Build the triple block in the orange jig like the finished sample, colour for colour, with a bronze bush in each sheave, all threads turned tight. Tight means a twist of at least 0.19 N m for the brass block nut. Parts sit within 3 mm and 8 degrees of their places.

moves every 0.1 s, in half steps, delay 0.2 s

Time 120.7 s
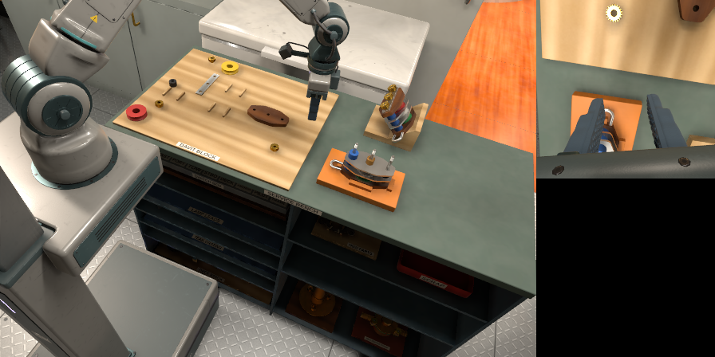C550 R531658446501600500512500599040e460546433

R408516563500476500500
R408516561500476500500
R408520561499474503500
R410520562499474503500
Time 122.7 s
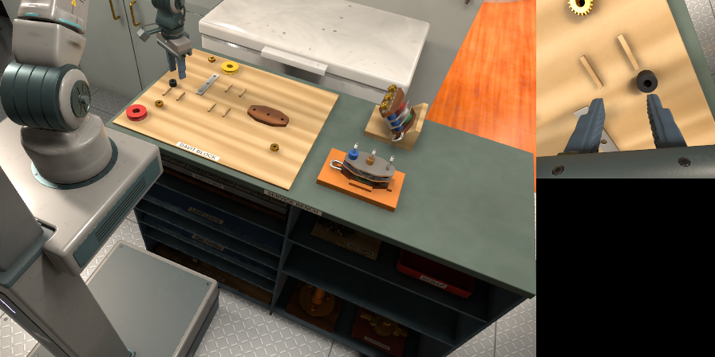C550 R435683507500600500429500571040e416552461

hold
hold
R500500500
hold
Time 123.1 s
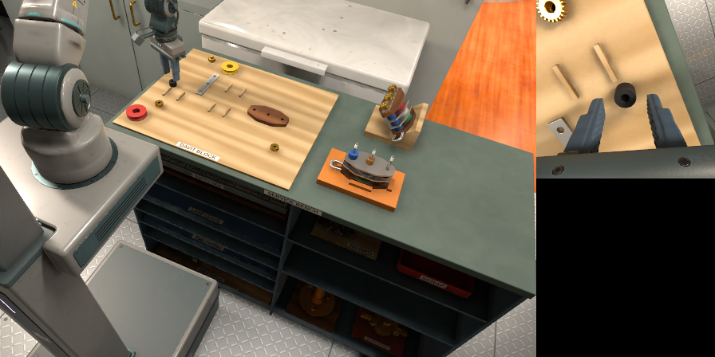C550 R433685509500600500429500570040e415554463

R502508499
R502522499
R500532500
R500530500
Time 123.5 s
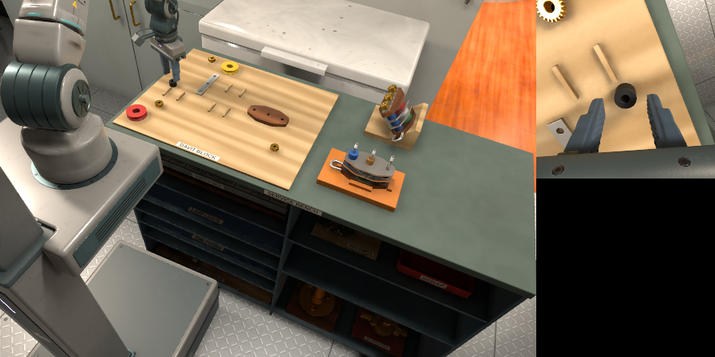C550 R433687509500600500429500570040e415556464

R500518500
R500508500
R500502500
hold
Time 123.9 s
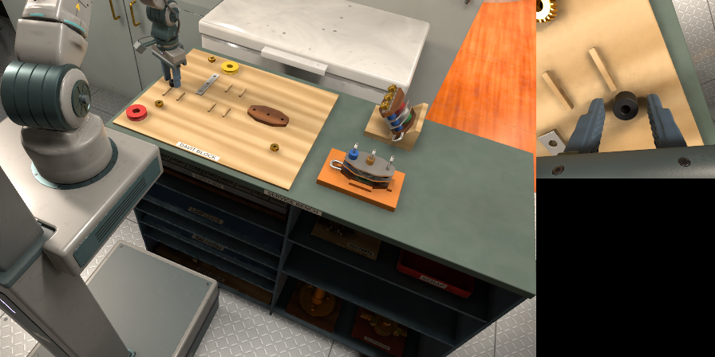C550 R433692509500600500429500570040e416559466

R500500500500500500460
hold
R500500500
hold
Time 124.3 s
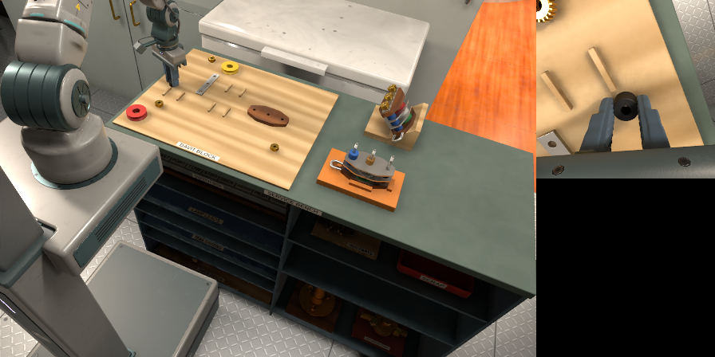C550 R433692509500600500429500570021e416559466

R501488497
R503470497
R519454488500504500500e497466475
R545446472500510500500e511458466
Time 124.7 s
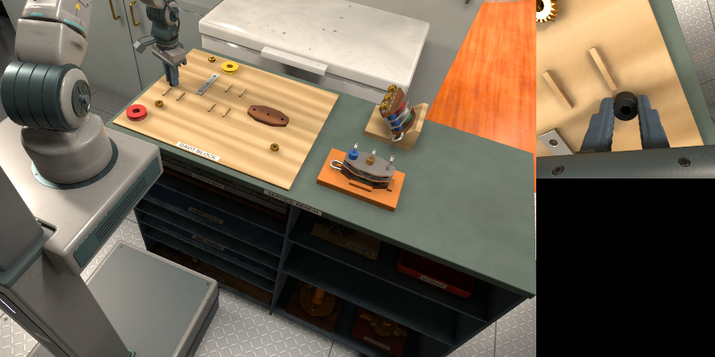C550 R433689509500600500429500570021e416557464

R569448457500516500500
R582460445500520500500
R589472442500522500500
R591480442500522500500
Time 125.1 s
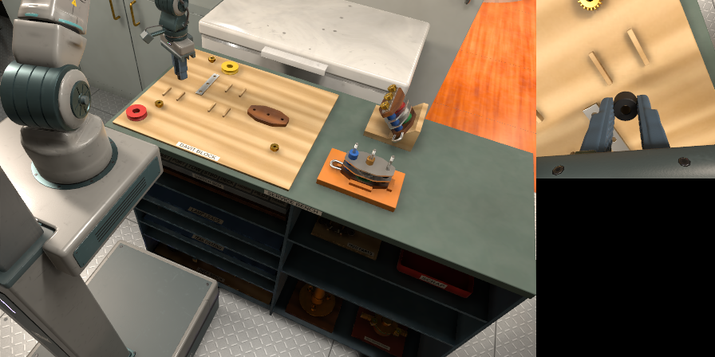C550 R446679501500600500436500577021e421548457

R591482442500520500500
R590484440498520501500
R591484442498522501500
R593484441499522498500
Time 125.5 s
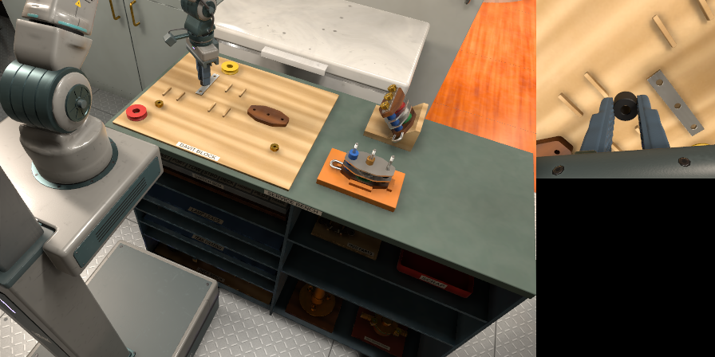C550 R465675489500600500449500586021e432545450

R591482442499522498500
R591482442500522500500
R591484442500522500500
R590484440500520500500
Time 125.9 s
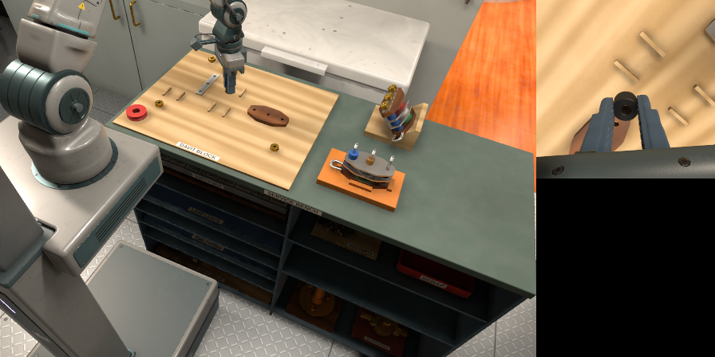C550 R485671477500600500464500593021e441543445

R591484442500520500500
R591484442500522500500
R591484442499522498500
R591484442499522498500
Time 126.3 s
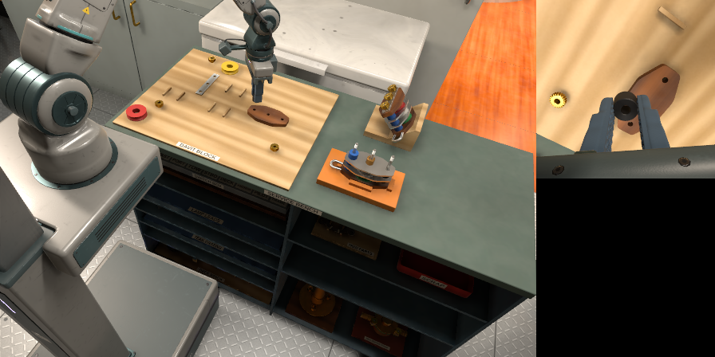C550 R505668464500600500479500598021e451545439

R591484442500522500500
R591484442500522500500
R591482442500520500500
R589484442500520500500
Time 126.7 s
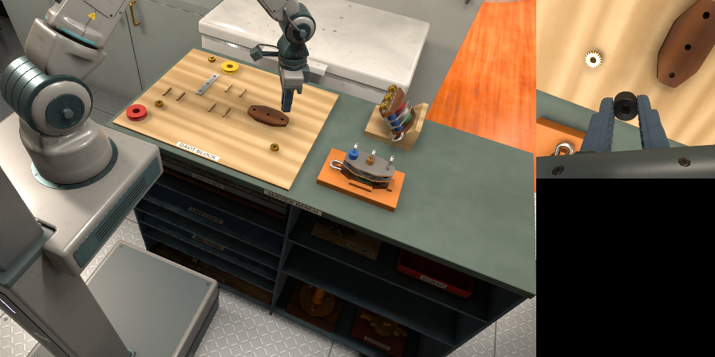C550 R525664452500600500495500600021e461548434

R591484442499522498500
R591484442499522498500
R591484442502520499500
R591484442502520499500
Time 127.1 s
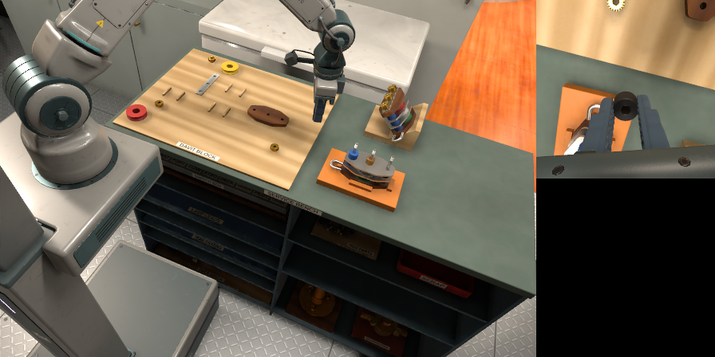C550 R544661440500600499511501599021e471554430

R591484442500522500500
R591486442499522498500
R589490442499522498500
R587492443500520500500
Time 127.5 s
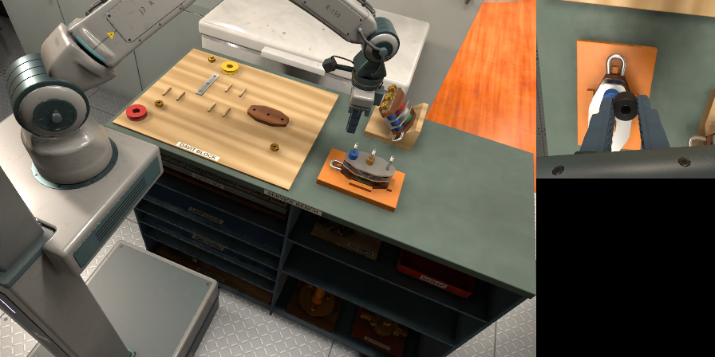C550 R564657428500600500526500596021e483565423

R580498450500518500500
R568508459501516497500
R549516471501510497500
R526522484
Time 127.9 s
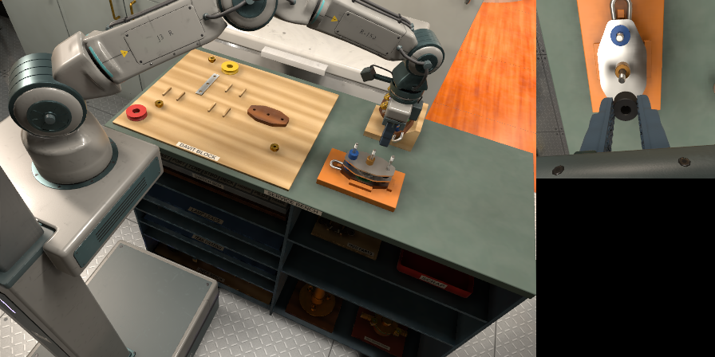C550 R581657417500600500540500592021e495581413

R511520496
hold
R500502500
hold
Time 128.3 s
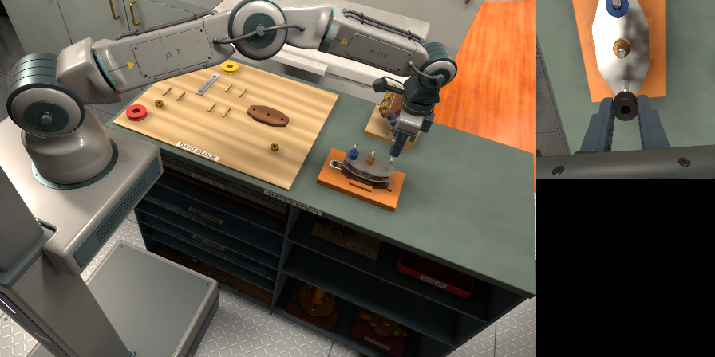C550 R584661415500600500541500591021e498587410

hold
R500504500
R500510500
R500516500
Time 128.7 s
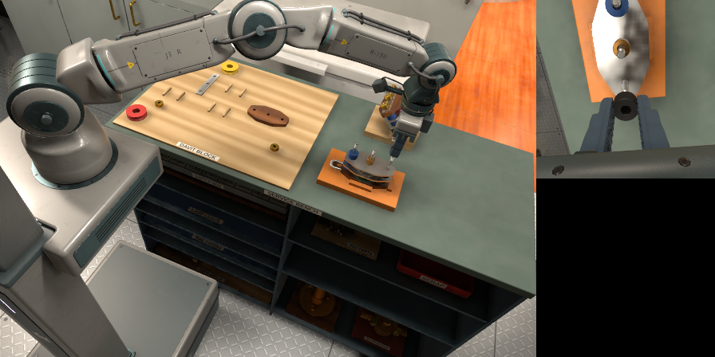C550 R584661415500600500541500591021e498587410

R500516500
R500512500
hold
hold
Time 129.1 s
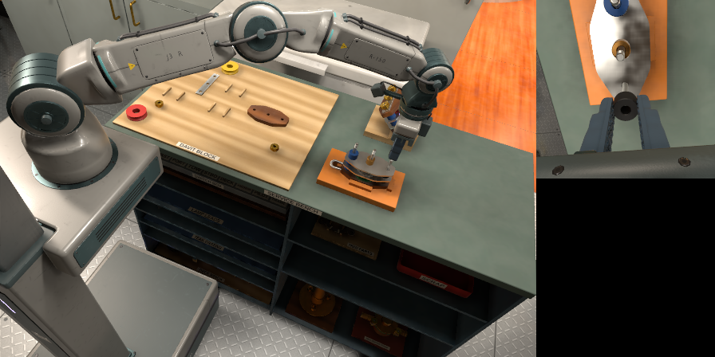C550 R585664415500600500541500591021e498589410

hold
R500522500
R500546500
R500556500
R500544500500500500511
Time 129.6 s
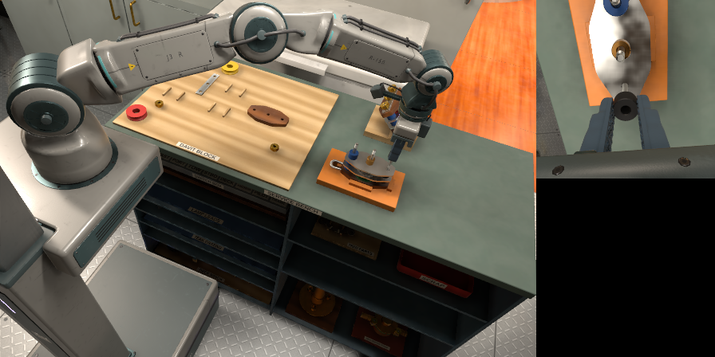C550 R584667415500600500541500591021e499591410

R498526501
hold
R500500500
R500496500
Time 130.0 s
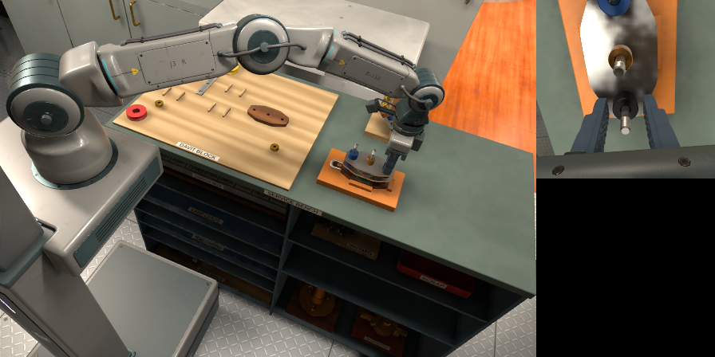C550 R584675414500600500541500591032e499594410

R500478500
R498452501
R489426504
R475416507e474428523
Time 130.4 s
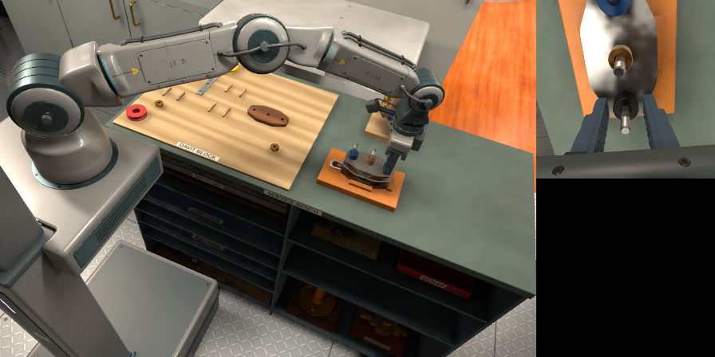C550 R585672415500600500541500591032e499592410

R445434519
R414464528500502500540
R398486535498502501540
R393498534498500501521
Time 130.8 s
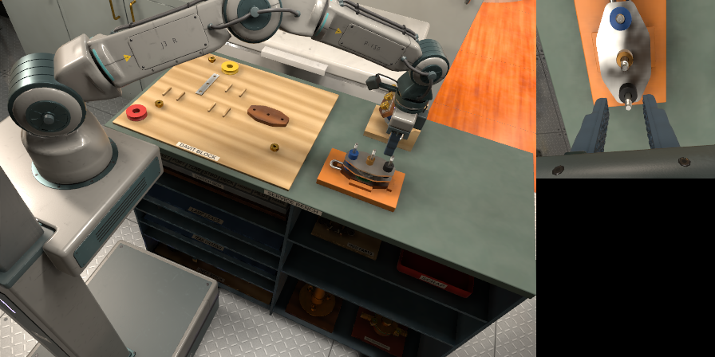C550 R576658417500600500541499591037e490572418

R393506534
R391508535501500502500
R391510535
R394512536
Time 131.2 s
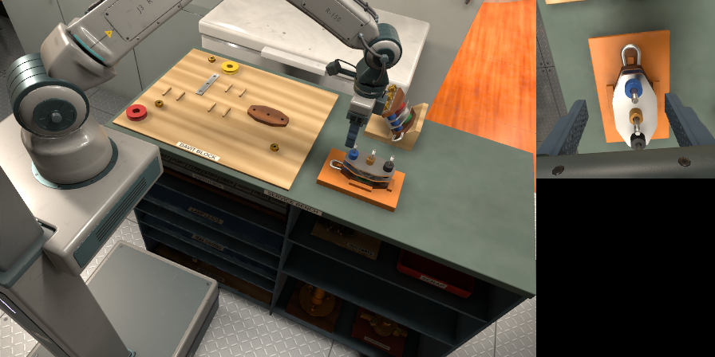C550 R554658425501600500541500591074e475555425

R394514536
R394514536
R394514536
R394514536
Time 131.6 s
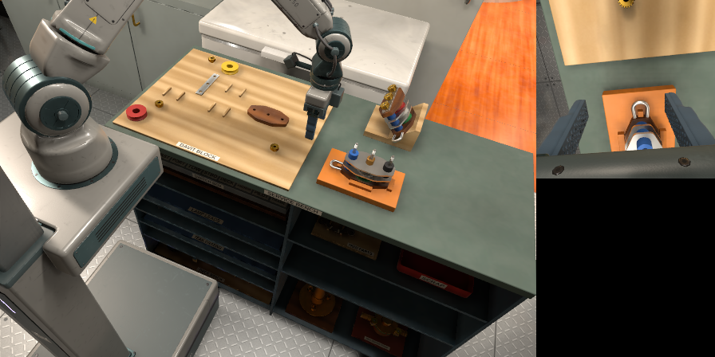C550 R531661432500600500541500591074e461545429

R394516536
R394516536
R396516535
R396516535
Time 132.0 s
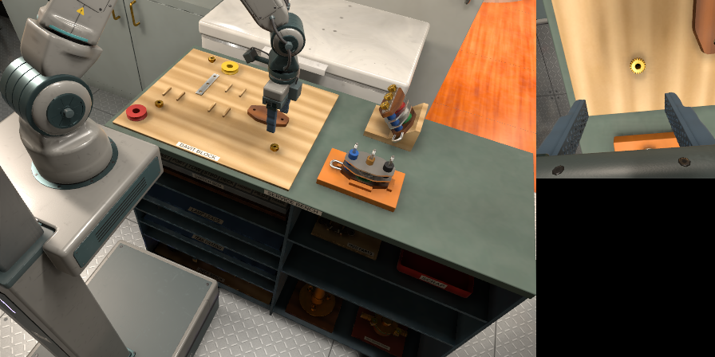C550 R508664440500600500541500591074e449538432

R394516536
R394516536
R394516536
R397514537
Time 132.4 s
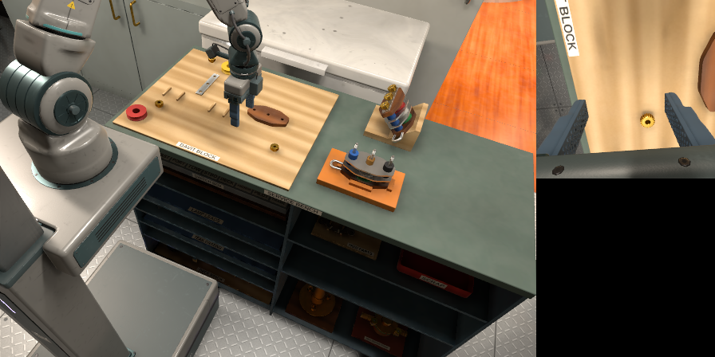C550 R485667447500600500541500591074e438535434

R395514538
R394516536
R394516536
R396516535
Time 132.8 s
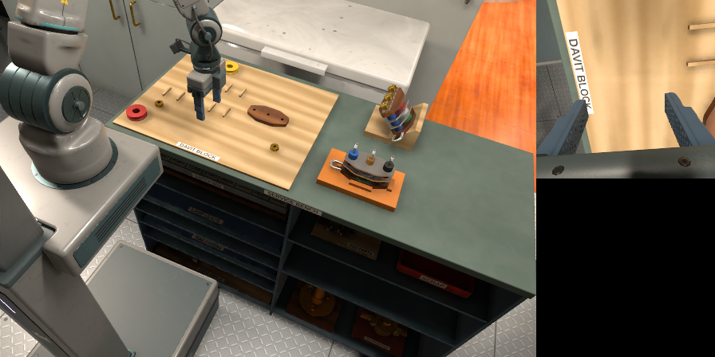C550 R463670455500600500541500591074e427533437

R396516535
R395518538
R397522537
R398528535
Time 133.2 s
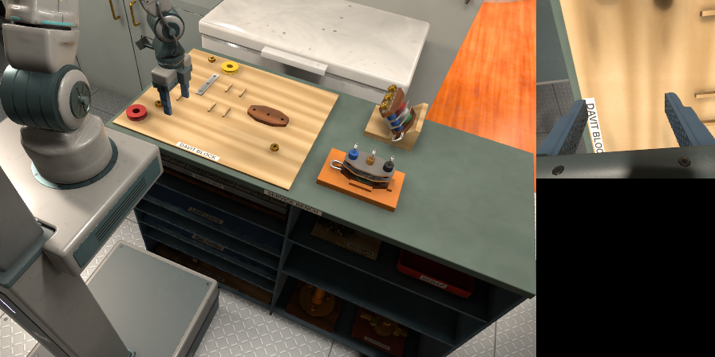C550 R440674462500600499541500591074e414534442

R407534531
R421538528
R442534522
R463528514
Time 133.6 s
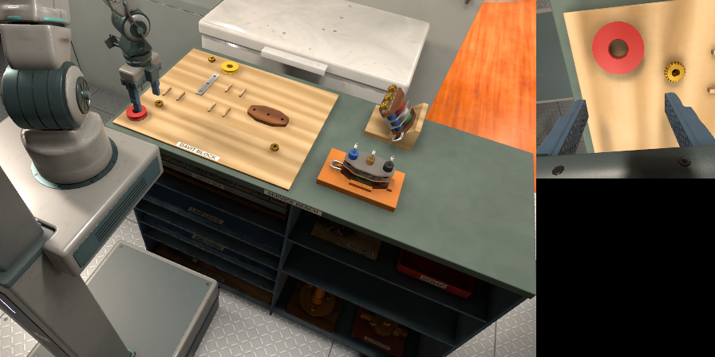C550 R419681469500600499541501591074e402539448

R482516505
R496506501
hold
hold
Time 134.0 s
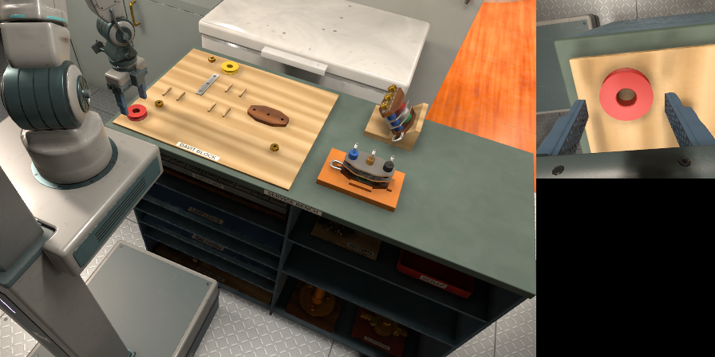C550 R412686471500600499541501591074e401542451

R502518499
R504536499
R504540500
R500530500502500499500
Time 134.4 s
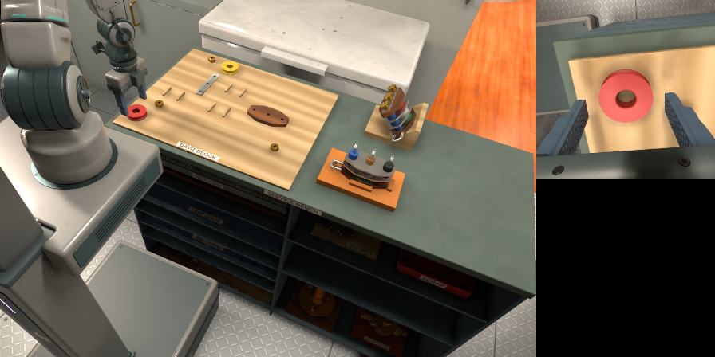C550 R413688471500600499541501591074e404545455

R499516498
hold
R500500500
R498500501500500500460
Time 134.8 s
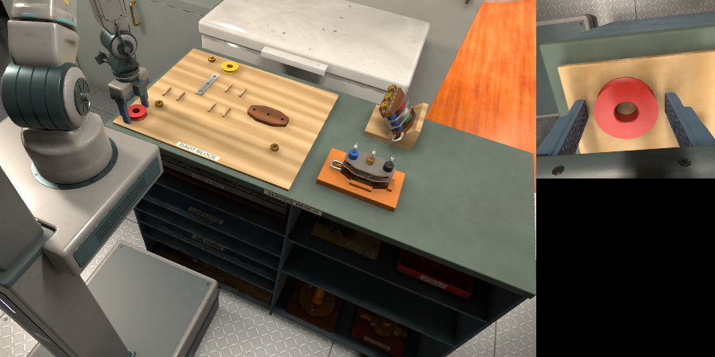C550 R413693471500600500541500591074e408548458

R500500500500500500460
R500500500500500500460
R500500500500500500490
R500498500500500500490
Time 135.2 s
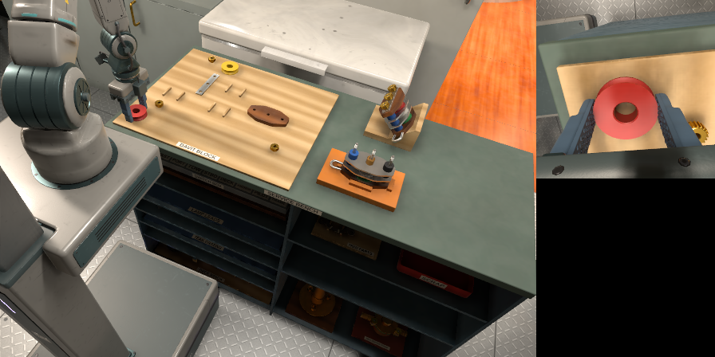C550 R413693471500600500541500591056e408548458

R502480499500500500490
R509460496
R536446486
R564444478
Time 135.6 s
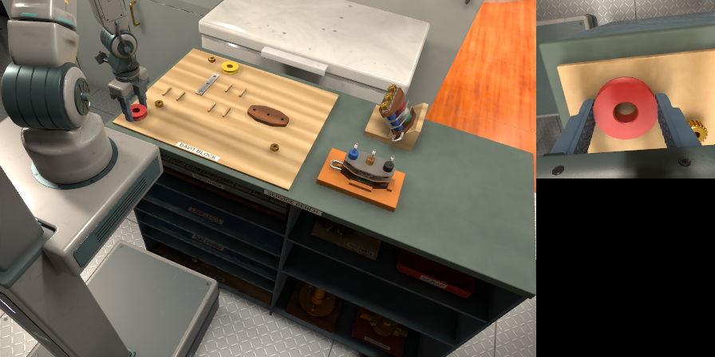C550 R413692471500600500541500591056e407547457

R587454471
R599466469
R602476465
R602480465
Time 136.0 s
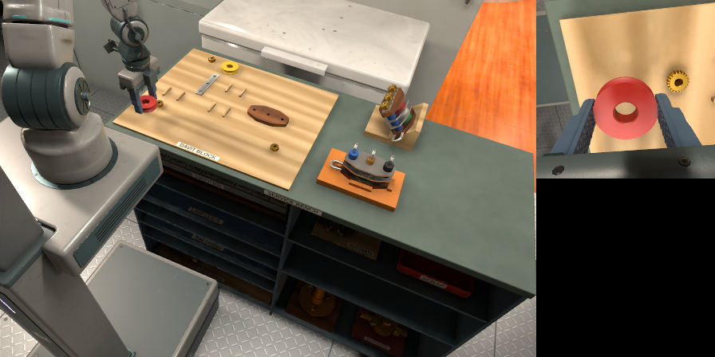C550 R428680466500600501541500591056e413537446

R602482465
R602482465e547496484
R602482465e546498485
R603482467e547500482
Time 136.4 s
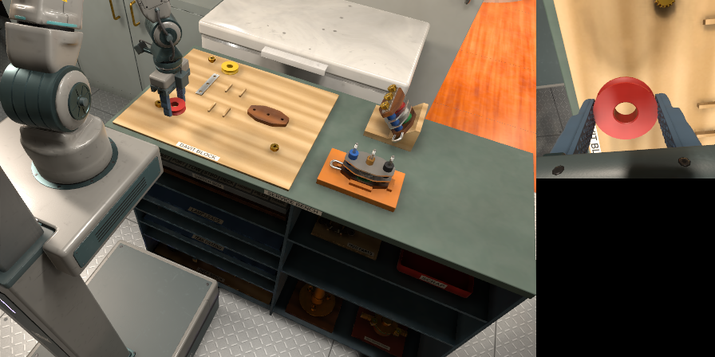C550 R450676459500600500541500591056e426535441

R604482465498500501500e549504481
R604482465
R603482467
R603482467
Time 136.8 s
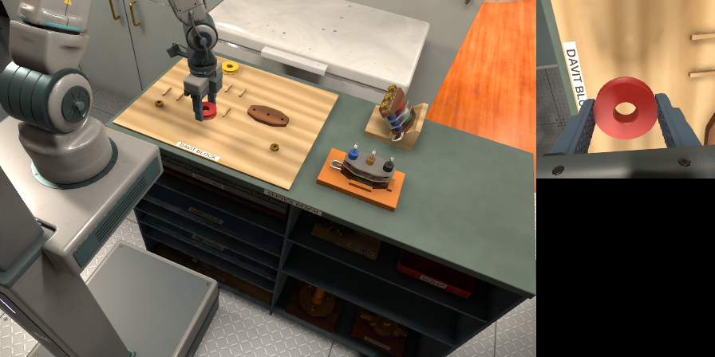C550 R472672452500600500541500591056e436535437

R602482465
R602482465
R602482465
R602482465
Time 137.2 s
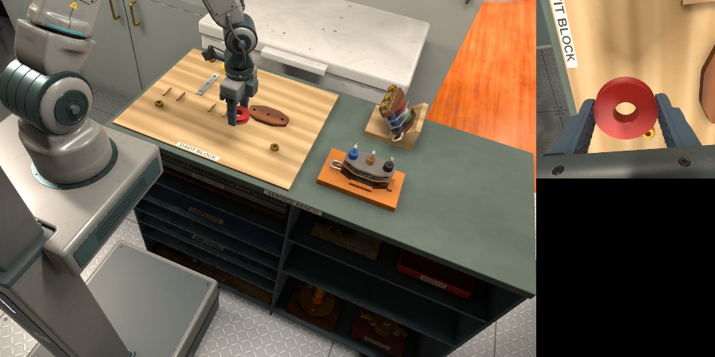C550 R494668445499600500541500591056e446538434

R603482467
R603482467
R602482465
R602482465
